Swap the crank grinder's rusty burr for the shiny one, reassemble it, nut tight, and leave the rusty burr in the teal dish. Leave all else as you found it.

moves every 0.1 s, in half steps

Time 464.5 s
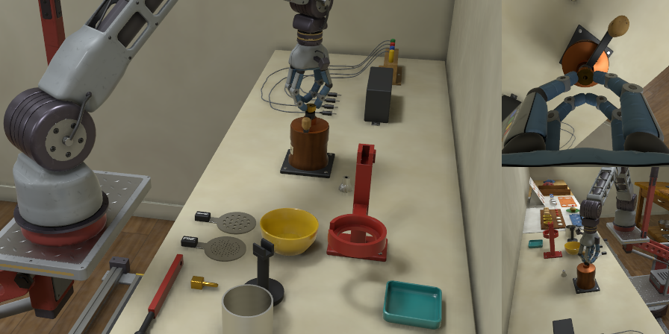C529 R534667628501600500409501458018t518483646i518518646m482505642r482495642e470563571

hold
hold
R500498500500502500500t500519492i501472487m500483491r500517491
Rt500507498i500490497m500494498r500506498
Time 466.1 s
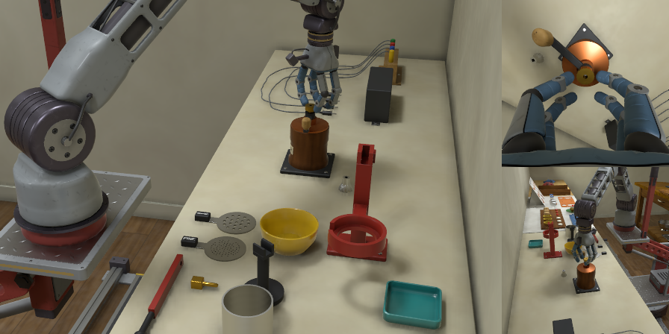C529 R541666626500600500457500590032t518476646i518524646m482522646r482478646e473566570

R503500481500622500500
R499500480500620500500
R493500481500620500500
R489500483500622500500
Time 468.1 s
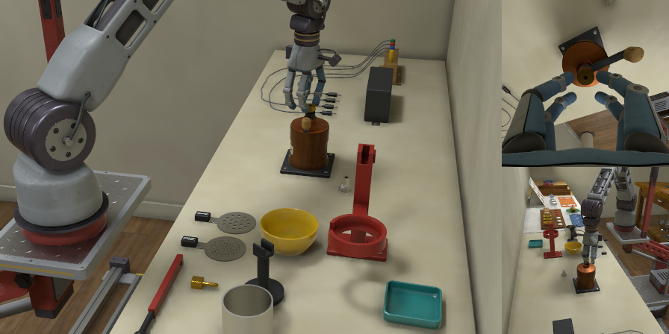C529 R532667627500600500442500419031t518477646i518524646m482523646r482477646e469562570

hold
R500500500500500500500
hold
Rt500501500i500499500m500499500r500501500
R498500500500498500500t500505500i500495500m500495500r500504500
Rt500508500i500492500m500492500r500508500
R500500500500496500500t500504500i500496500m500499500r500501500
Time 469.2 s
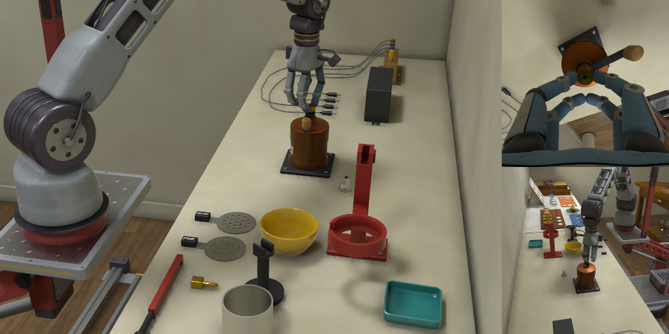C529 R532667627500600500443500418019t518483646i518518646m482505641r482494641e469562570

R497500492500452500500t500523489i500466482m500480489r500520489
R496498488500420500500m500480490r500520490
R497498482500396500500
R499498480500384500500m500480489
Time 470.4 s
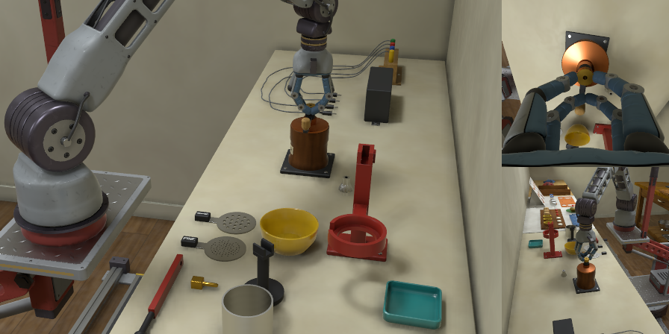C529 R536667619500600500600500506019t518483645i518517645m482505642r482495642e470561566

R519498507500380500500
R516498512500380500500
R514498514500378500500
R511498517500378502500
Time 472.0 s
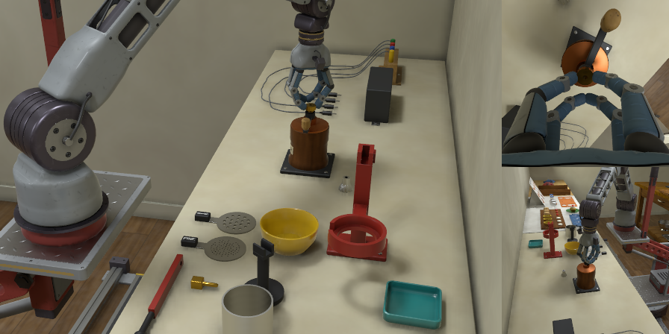C529 R535667628500600500405500467019t519483646i518517645m482505642r482495642e470564571

R496498499500470500500
hold
hold
R500498500500502500500t500518493i500474489m500485492r500515492
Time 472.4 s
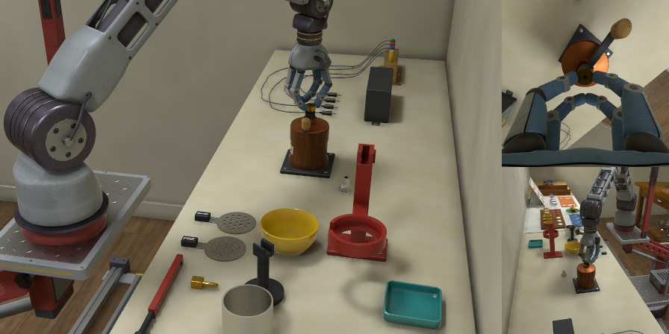C529 R534667628500600500411500455019t519483646i518518645m482505642r482495642e470564571

Rt500506498i500491497m500494498r500506498
R500498500500504500500t500499500i500499500m500500501r500500501
R500500500500506500500i500500499m500501500r500499500
R502500502500520500500t500500499i500500499
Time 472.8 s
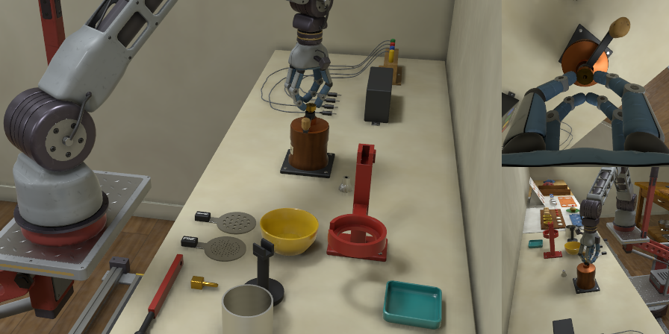C529 R534666628500600500409500459023t519480646i518519646m482507643r482493643e470563571

R507500503498538500500t500500499i500500499m500500499r500500499
R512500502498572500500t500498500i500502500m500502500r500498500
R516500502500602500500t500496500i500504500m500503500r500497500
R520500497500618498500
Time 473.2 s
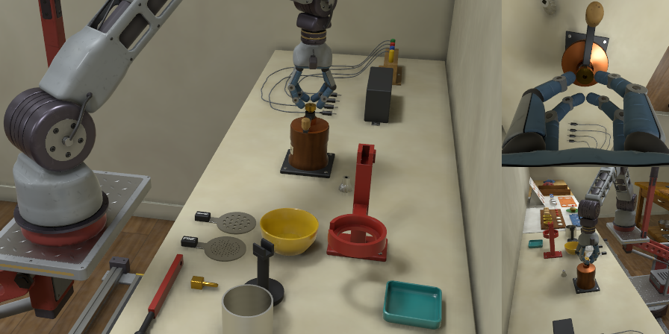C529 R537666629500600500401500514028t519478646i518522646m482509643r482491643e471565571

R519502493500620498500t500498500i500502500m500507501r500493501
R517500489500622500500i500500501m500511503r500489503
R514500486500622500500t500501501m500511503r500489503
R510500484500622500500t500500501i500500501m500508503r500492503
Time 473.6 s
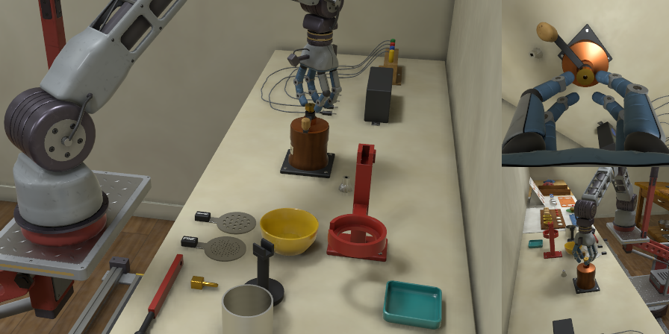C529 R540666626500600500447500585030t519477646i518523647m482520645r482481645e473566570

R508500483500622500500m500505501r500495501
R503498481500622500500r500497501
R499500480500620500500
R495500481500620500500
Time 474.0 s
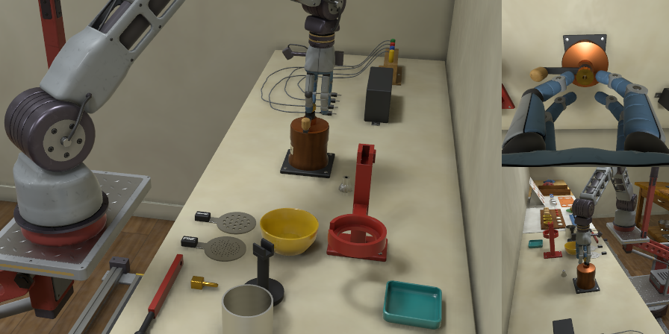C529 R540666622500600500530500595031t519477647i518523647m482523646r482477647e473565568

R491502483498622500500
R488500488498622500500
R484500488500622498500
R482498490500622498500
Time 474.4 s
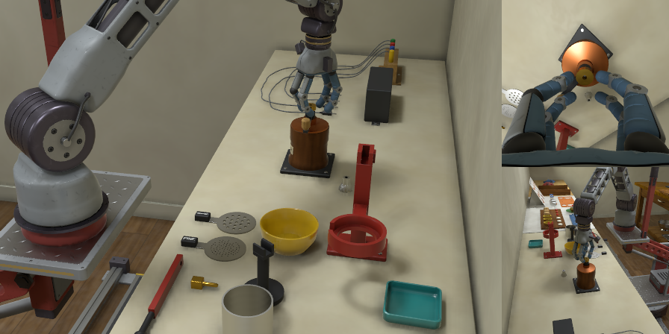C529 R538666619500600500592500538031t519477647i518523647m482523646r482477647e471562567

R479500495500622500500
R480500501500622500500
R481500505500622500500
R483500509500620500500
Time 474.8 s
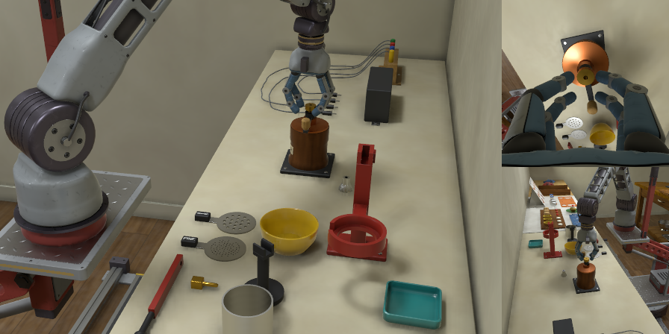C529 R534666620500600500589500454031t519477647i518523647m482523646r482477647e469560566

R485500510500620500500
R488500514500622500500
R490500518500622500500
R495500519498622500500
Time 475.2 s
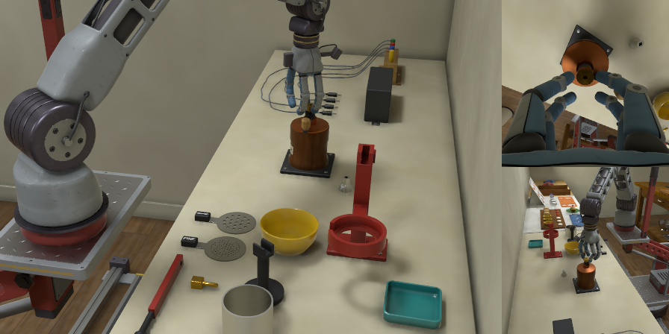C529 R531666623500600500523500403031t519477647i518523647m482523646r482477647e468559567

R499500520498622500500
R505502519500622500500
R507500517500614498500
R503500510500574500500
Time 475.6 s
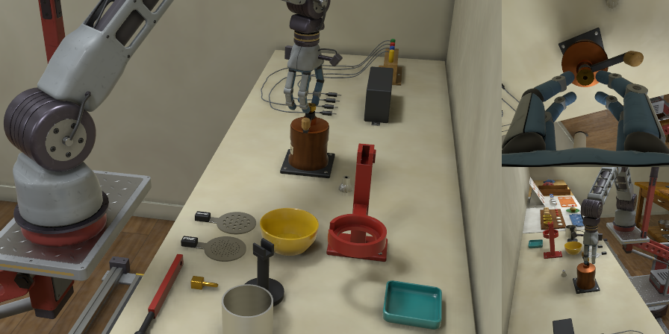C529 R532666627500600500444500417031t519477647i518523647m482523646r482477647e468562570

R501500504500530500500
hold
hold
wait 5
R500500500500498500500t500504500i500496500m500498501r500504500
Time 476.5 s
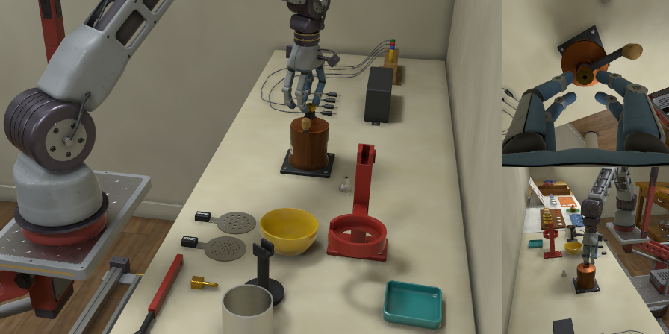C529 R532666627500600500440500420031t519477647i518523647m482523646r482477647e469562570

R500502500500496500500t500507500i500494500m500494501r500507500
Rt500505500m500491500r500505500
R500500500500496500500t500505500i500494500m500494500r500505500
Rt500500499i500499500m500494500r500505500
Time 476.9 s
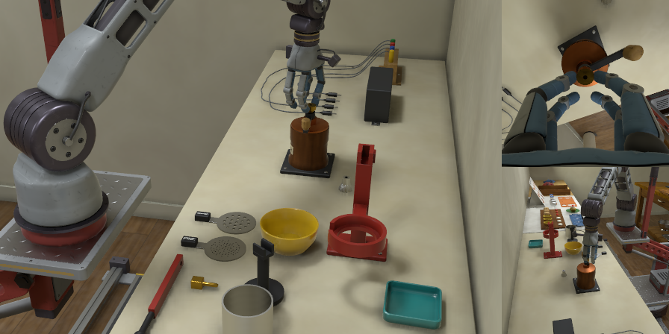C529 R532667627500600500442500418022t519481647i518519648m482516647r482483647e469562570

R500500500500494500500t500510496i500486494m500488495r500513495
R499500496500476500500t500519492i500473487m500476488r500524488
R497500492500452500500t500526488i500464480m500470482r500530482
R496500488500420500500m500478486r500522486
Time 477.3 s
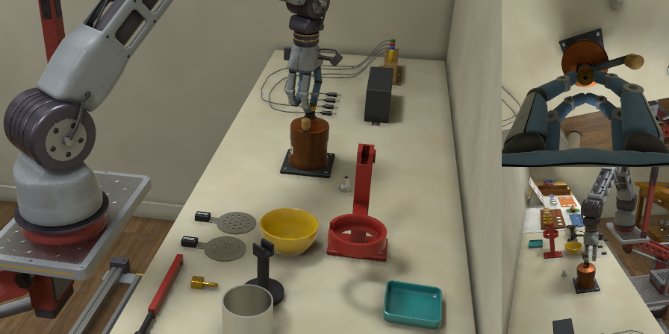C529 R532667626500600500457500410019t519483646i518518646m482505642r482494642e468561570

R498500484500396500500t500525488i500464481m500478487r500522487
R499498482500384500500
R503498481500380500500
R509500480500378500500
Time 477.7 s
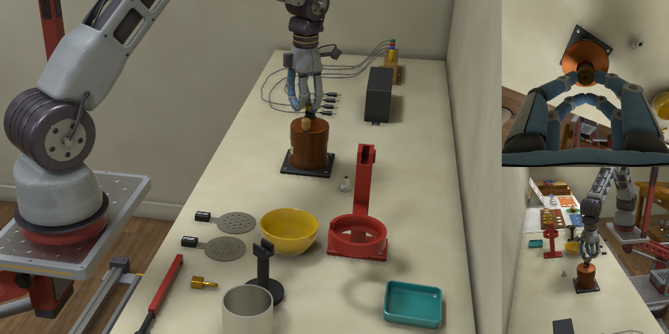C529 R532667622500600500543500410018t519484646i518518646m482505642r482495642e468560568

R514500484500378502500
R516498487500380502500
R519498491500380500500
R519500495502380500500
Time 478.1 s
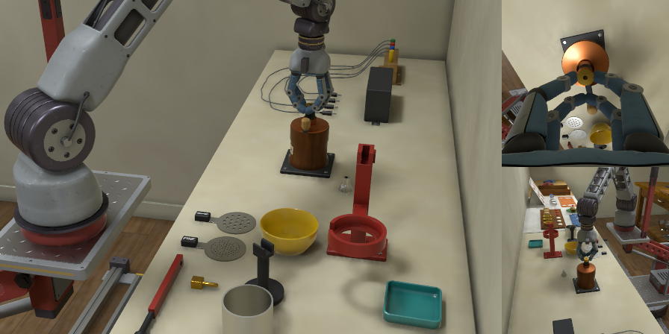C529 R535667619500600500597500474018t519483646i518518646m482505642r482495642e469560566

R520500499502380500500
R521498503500380500500
R519498507500380500500
R518498511500380500500
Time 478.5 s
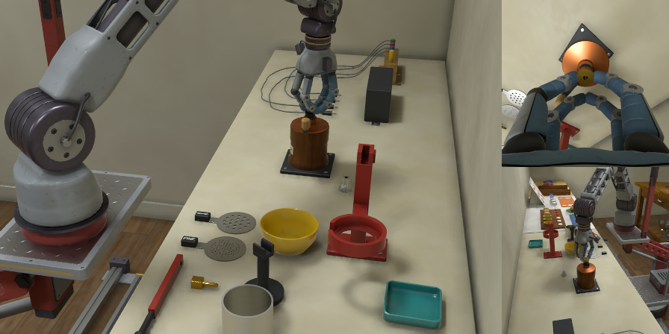C529 R539667620500600500583500556018t519483646i518518646m482505642r482495642e471562567

R516498516500380500500
R511500519500378500500
R507498521500378502500
R503498522500380502500
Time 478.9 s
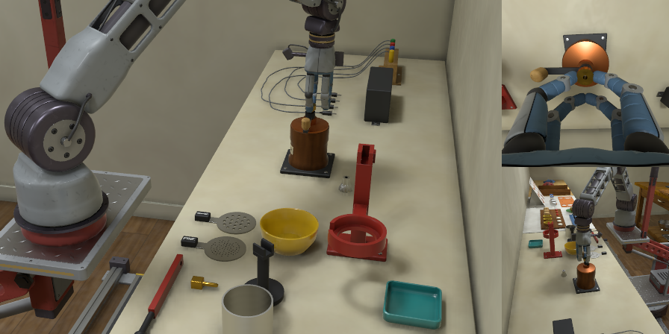C529 R541667623500600499511501599018t519483646i518517646m482505642r482495642e473565569

R499500520502380500500
R495498519502380500500
R491498520500380500500
R486498516500380500500
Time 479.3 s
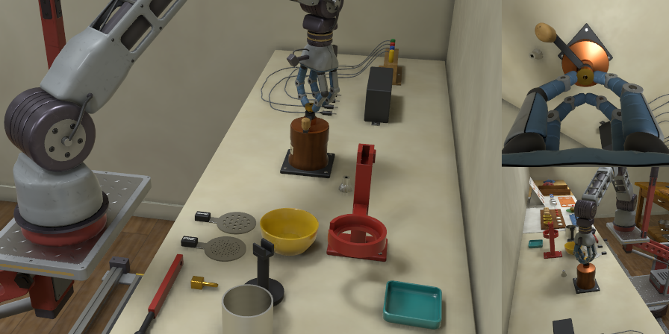C529 R540667627501600500432500573018t519483646i518518646m482505642r482495642e473566570

R484498513500380502500
R481498509500380502500
R481498505500380500500
R480498501500380500500
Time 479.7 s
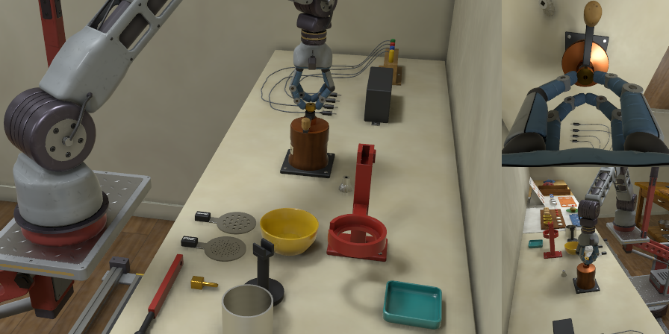C529 R536666629500600500400500497018t519483646i518518646m482505642r482495642e471565571

R481500497500388500500
R490498498500426500500
R496498499
hold
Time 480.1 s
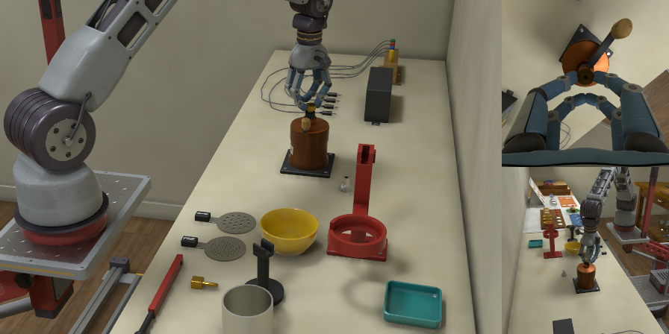C529 R534666628500600500411500455018t519483646i518518647m482505642r482495642e470563571

hold
Rt500513495i500480492m500488494r500512494
R500498500500502500500t501500500i500499500m500499500r500501500
R500498500500504500500t500499500i500501500m500501500r500499500
R500500500500506500500
R502500502500518500500t499500499i500500499m500500499r500500499
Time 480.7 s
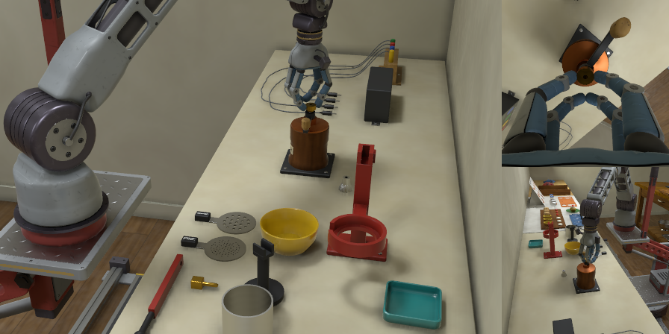C529 R534666628500600500409500457023t519481647i518520647m482507643r482493643e470563571

R506500501498536500500t500500499i500500499m500501500r500499500
R512500502498568500500t500496499i500504499m500505500r500495500
R516500502500594500500t500494500i500506500m500512502r500489502
R518500499500608500500i500505500m500513503r500488503
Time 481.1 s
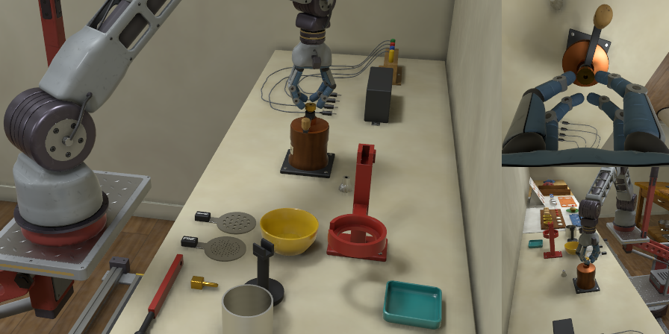C529 R536666629500600500400500500030t519477646i518523646m482511643r482488643e471565571

R516502496500610500500t499499500i500501500m500511503r500490503
R515502492500610500500i500499500r500493502
R514500488500610498500t500501500m500504501
R512500486500610500500
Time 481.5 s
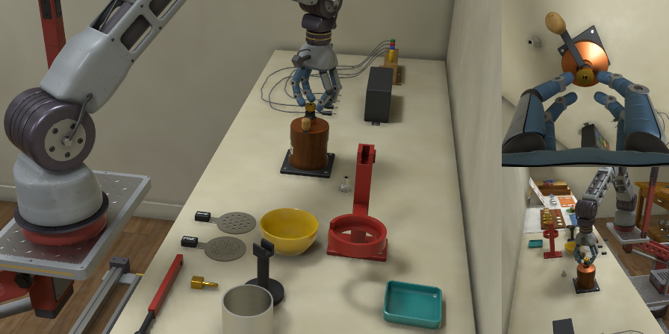C529 R539666627500600500423500564033t518476646i518525646m482522646r482478646e473566571

R508500487500610500500r500499501
R506500483500612500500
R501500482500612500500
R499498482500610500500
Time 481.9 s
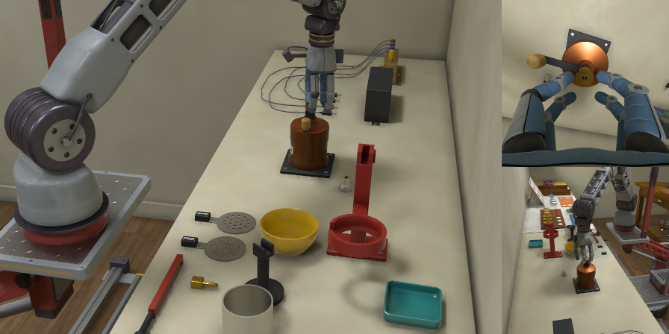C529 R541666624500600500501500600032t519476646i518524646m482523646r482477647e473565569

R496500484500610500500
R492500485498610500500
R490500485498610500500
R486500488500610500500
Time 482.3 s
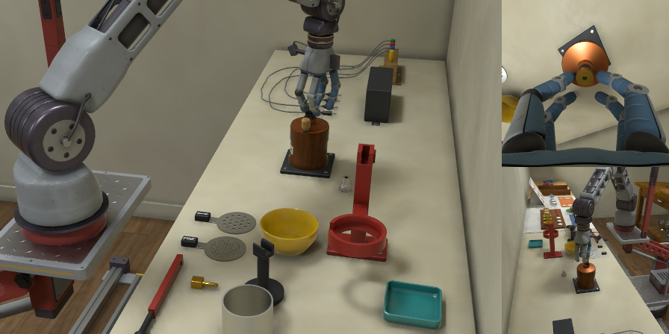C529 R539666621500600500572500570032t519476646i518524646m482523646r482477647e472563567

R485500492500610498500
R483500494500610498500
R484500498500604500500
R490500498500568500500
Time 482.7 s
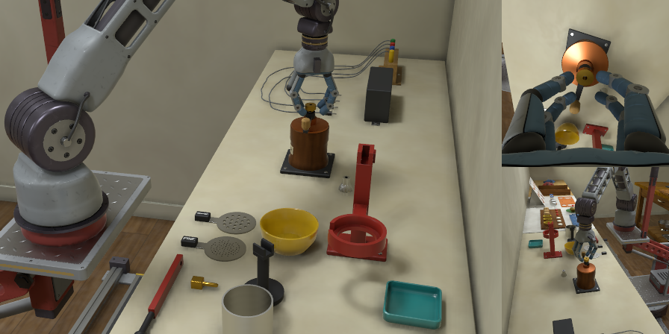C529 R536666619500600500600500500032t519476646i518524646m482523646r482477647e470560566

R496500501
R500500500500504500500
hold
Rt500501500i500499500m500499500r500502499
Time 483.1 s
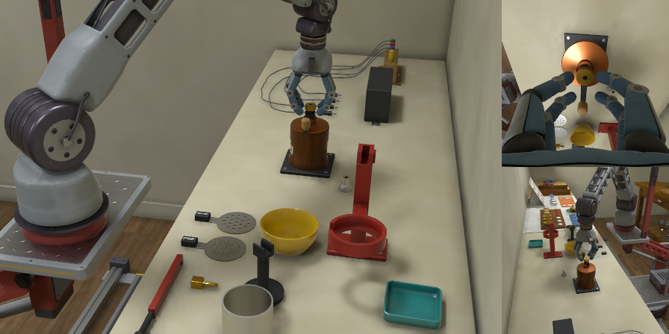C529 R536666619500600500599500488032t519476646i518524646m482523646r482477647e470560566

R500500500500498500500t500504500i500495500m500496500r500505499
Rt500508500i500492500m500492500r500505500
R500500498500496500500t500510500i500490500m500491500
Rt500501500i500495500m500496500r500504500
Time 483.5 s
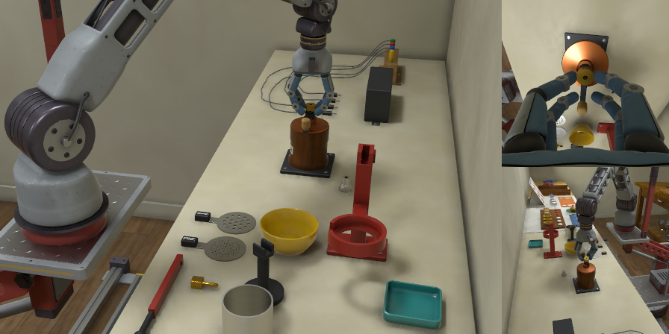C529 R536666619500600500600500490021t519482647i518519647m482516646r482482647e470560566

R502500500500496500500t500498500i500501500m500496500r500505500
R502500500500492500500r500505500
R504500499500476502500t500512497i500486495m500489496r500511496
R508500501500452502500t500521492i500472488m500477489r500522489
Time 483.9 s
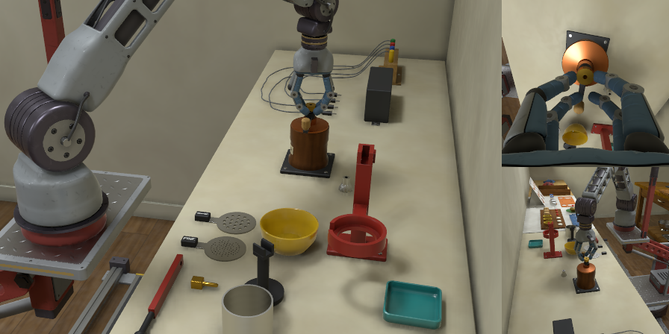C529 R536666619500600500600500502020t519482647i518518647m482509644r482490645e470560566

R513500504500420500500t500527487i500462480m500470481r500529482
R517500506500394500500i500464480m500477485r500522486
R518500510500382500500t500527487i500463480m500477486r500522487
R514500514502378500500m500478487
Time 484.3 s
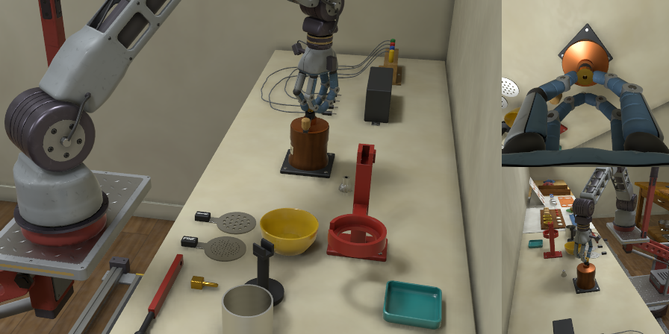C529 R539666620500600500572500570018t519483646i518517646m482504642r482494642e472563567

R511500517502378500500
R509500519500378500500
R503500520500378500500
R499500520500378500500
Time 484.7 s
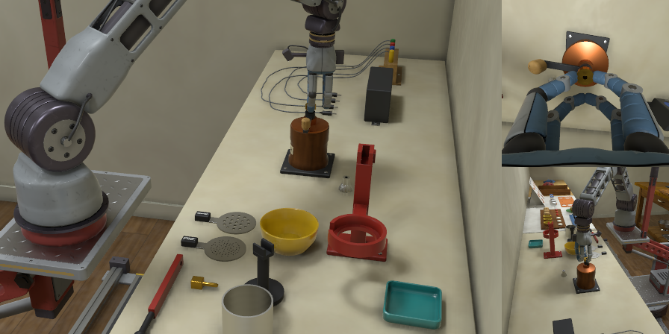C529 R541666624500600500493500600018t519483646i518517646m482504642r482494642e473565569

R495500519500378500500
R490500518500378500500
R488500514500378502500
R484500513500378502500
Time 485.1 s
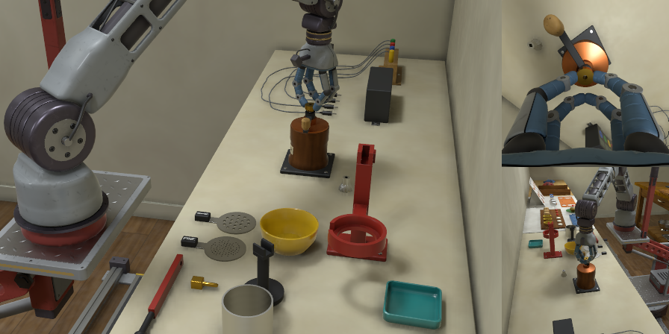C529 R539666628500600500419500559018t519483646i518517647m482504642r482494642e473566571

R483500509502378500500
R481500505502378500500
R480500499500378500500
R481500497500384500500
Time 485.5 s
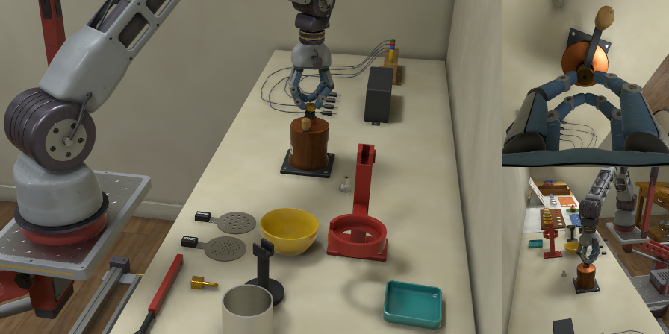C529 R535666628500600500401500487018t519483646i518517647m482504642r482494642e470564571

R489500496500426500500
R496500499500470500500
hold
hold
hold
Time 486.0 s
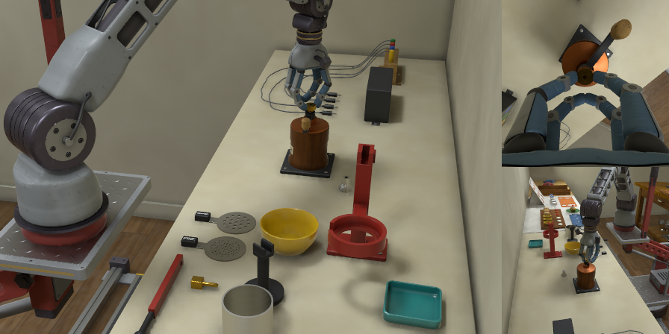C529 R534666628500600500411500455018t519483646i518517647m482504642r482494642e469563571

R500496500
R500492500
R500488500
R500488500
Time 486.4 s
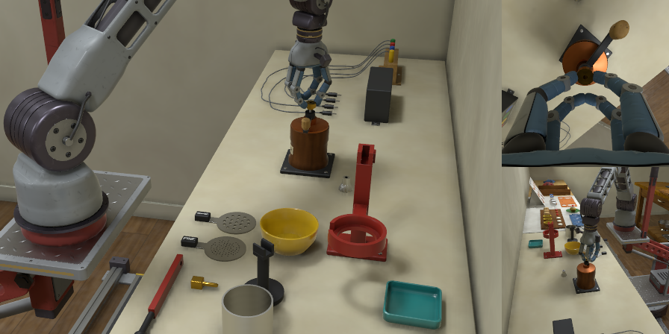C529 R534665628500600500411500455018t519483646i518517647m482504642r482494642e469563570

R500492500
hold
hold
R495476497500502500500
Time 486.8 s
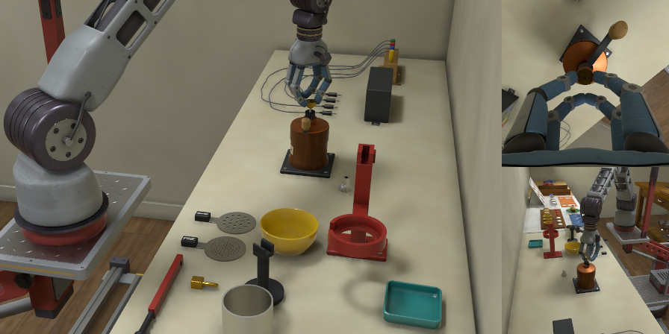C529 R534664628500600500411500455018t519483646i518517647m482504642r482494642e469562570

R486454490500504500500
R459456466500514500500
R431480444500524500500
R413494430500528500500
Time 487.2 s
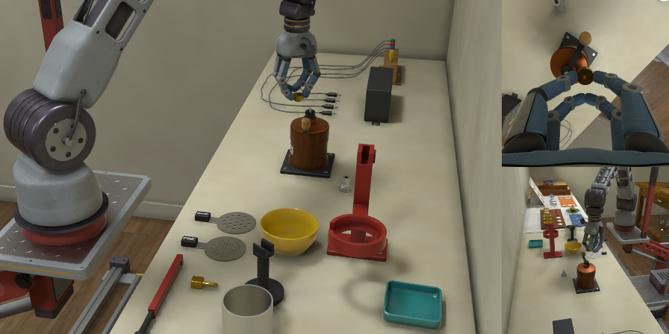C529 R524657620501600500406501466018t519483646i518517647m482504642r482494642e462553564

R410506428498530502500
R415528430498528502500
R422552437500526500500
R443582454500518500500
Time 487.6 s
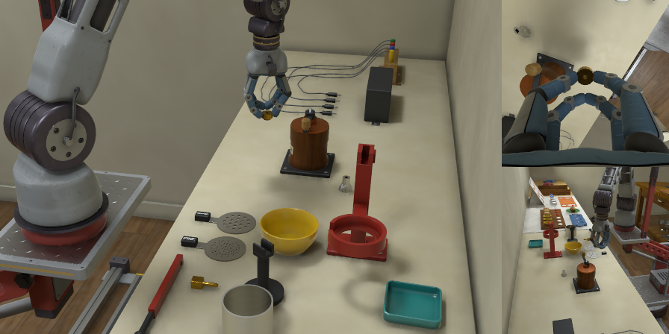C529 R507664606501600501401501485018t519483646i518517647m482504642r482494642e451544555

R466602473498512500500
R486616488
R495612497
R500604500
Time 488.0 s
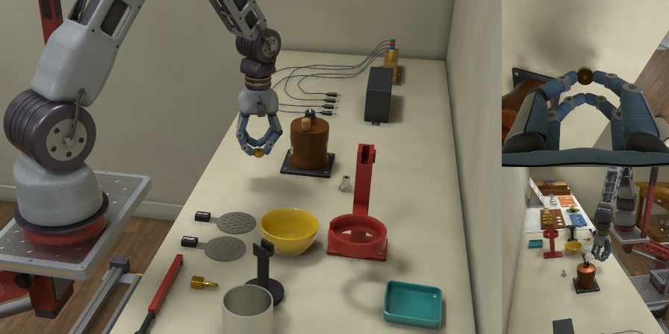C529 R504685604500600499401500488018t519483646i518517647m482504642r482494642e458550562

R500590500
R500570500
R500552500
R500536500
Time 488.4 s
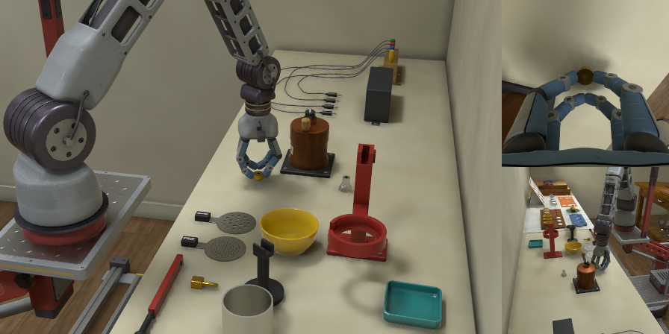C529 R504701604500600499401500488018t519483646i518517647m482504642r482494642e465558568

R500526500
R500514500
hold
hold
R502502500500502500500t499520492i501471487m500483491r500517491
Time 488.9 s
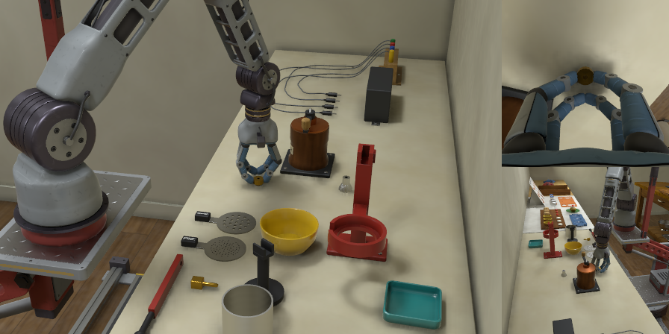C529 R504704604500600499401500488018t519483646i518518647m482504642r482494642e467560570

Rt500507498i500490497m500494498r500506498
Rt500499500i500500501m500499500r500500501
Ri500501500m500500499r500499500
Rt500499499m500500499
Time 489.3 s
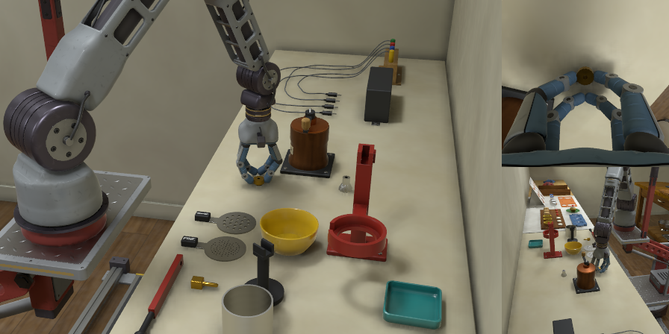C529 R504704604500600499401500489022t519481647i518519648m482506643r482492644e467560570

Ri500500499m500501499r500500499
Rt500498500i500502500m500502500r500498500
R500498500t500493500i500506499m500510501r500490501
R500486500502498500500t500492500i500507499m500515503r500487502
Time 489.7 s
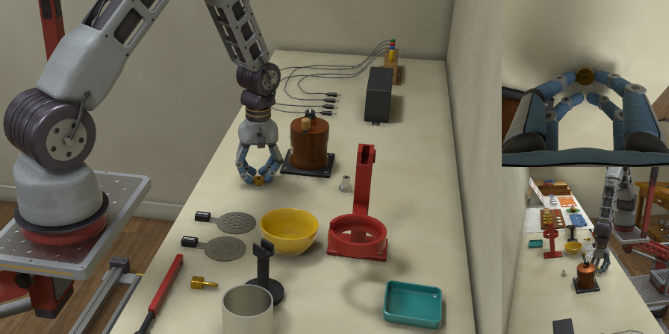C529 R504704604500600500401500489030t519476646i518523647m482511643r482487644e467561570

R500470500t500495500i500504500m500514503r500487503
R498450500500500502500t499500500i500501500m500510502r500491502
R500430500t500502500m500506501
R500408500m500503501r500497501
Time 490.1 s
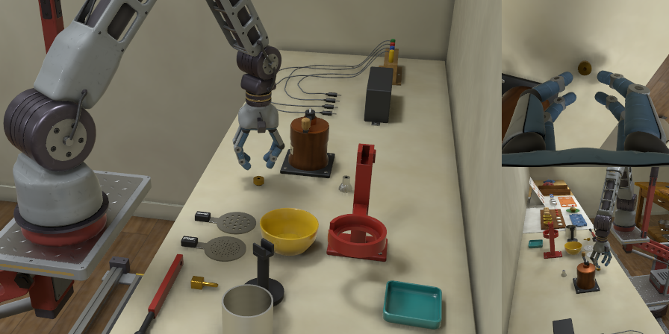C529 R504692604500600500401500488035t518475646i518526646m482524646r482476646e463555566

R500394500m500502501
R500388502
R507390503
R518394511500504500500
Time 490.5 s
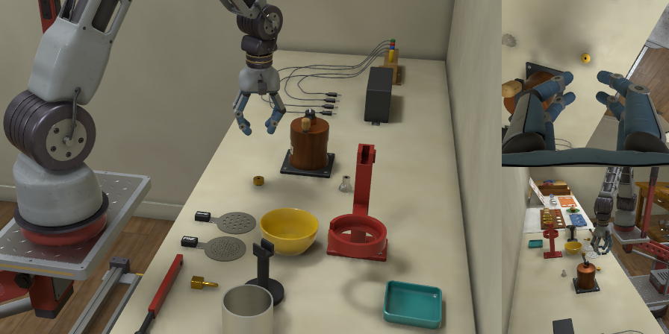C529 R505669604500600500401500489034t519475646i518525646m482525647r482475647e453545557

R534402523502510500500
R557424540504516501500
R575448554504520501500
R586476562506524501500
